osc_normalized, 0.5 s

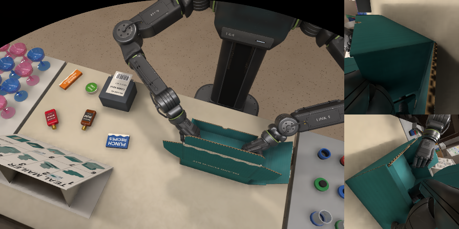R 532 -91 42, 39 3 -92, -2 100 3, 20, tips 11 23 103, 17 51 103, 3 60 104, -10 60 102, -23 61 92. L 539 138 24, 75 14 -65, -11 99 9, 0, tips 13 -27 91, 17 -38 90, 5 -38 53, -9 -37 47, -18 -35 42. Base. Camera 903 -5 942, -45 -18 -87, -34 94 -2

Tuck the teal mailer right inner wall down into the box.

[-0.005, -0.033, -0.031, 0.076, -0.021, 0.033, 1.00, 0.006, 0.032, -0.015, 0.001, -0.036, -0.006, 0.000, -0.037, -0.001, 0.000, -0.041, 0.000, -0.001, -0.040, 0.000, 0.000, 0.000, 0.000, 0.000, 0.000, 0.000, 1.00, 0.000, 0.000, 0.000, 0.000, 0.000, 0.000, 0.000, 0.000, 0.000, 0.000, 0.000, 0.000, 0.000, 0.000, 0.000, 0.000, 0.000, 0.000]
